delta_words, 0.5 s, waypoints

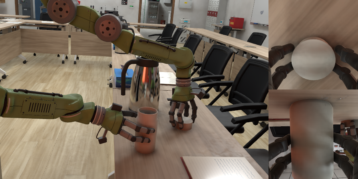R 64 393 806, 94 31 17, -18 0 98, 60, tips 18 -40 146, 18 37 146, -18 35 146, -18 -41 146. L 229 444 999, 11 99 -9, -67 0 -74, 68, tips 18 44 147, 18 -40 147, -18 -40 147, -18 40 147. Camera 465, 2 31 95, 100 -7 0

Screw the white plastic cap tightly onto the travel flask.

R left 1 tipaway 0 close 15t500531491i500457483m500458483r500544485 L up 1 ccw 1 close 11t500491500i500502500m500502500r500499500
